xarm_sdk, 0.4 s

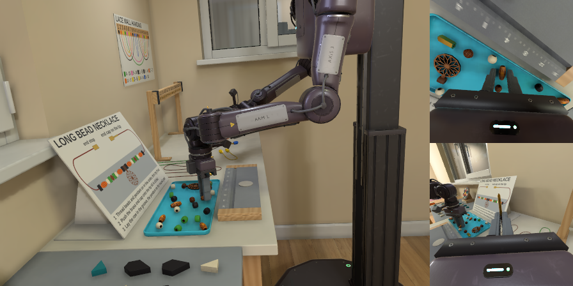R 467 -176 191, 71 70 0, 70 -71 -1, 4. L 456 196 22, -1 0 -100, -46 89 1, 24. Base. Camera 305 1141 417, 11 -96 -24, -99 -9 -8
right.set_servo_cartesian([467.3, -175.5, 190.9, -68.4, -89.6, -66.8])
right.set_gripper_position(29)
left.set_servo_cartesian([455.7, 196.0, 21.7, 179.7, -0.2, -152.7])
left.set_gripper_position(188)
base.move(0.0, 0.0, 0.0)

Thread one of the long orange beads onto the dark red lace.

right.set_servo_cartesian([467.2, -175.4, 190.9, -63.6, -89.6, -71.5])
right.set_gripper_position(0)
left.set_servo_cartesian([455.1, 196.2, 15.5, 179.8, 0.1, -152.8])
left.set_gripper_position(63)
base.move(-0.1, 0.2, 0.0)
